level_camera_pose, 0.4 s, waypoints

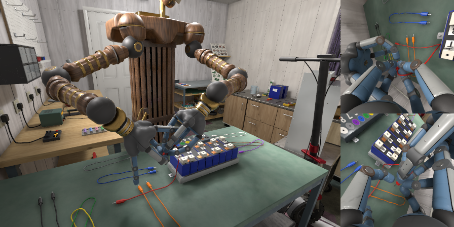R -19 355 539, 65 71 27, 36 2 -93, 26, tips 0 -23 163, 130 0 171, 0 23 163, -143 0 160. L -3 329 544, -65 71 -27, 19 50 84, 6, tips 0 13 179, 11 -1 180, 1 -13 180, -15 0 179. Base. Camera 529, 0 33 94, 100 -1 0
R495589385565571527536502407026t500500500i500500500m500500500r500500500 L499582386435571473519550584006t500500500i500500500m500500500r500500500 B500500500

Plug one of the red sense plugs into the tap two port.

R491593383566570527536502407024t500501500i528500474r498500498 L499583386435571473519550585000t499480488i473501481m497531479r527500481
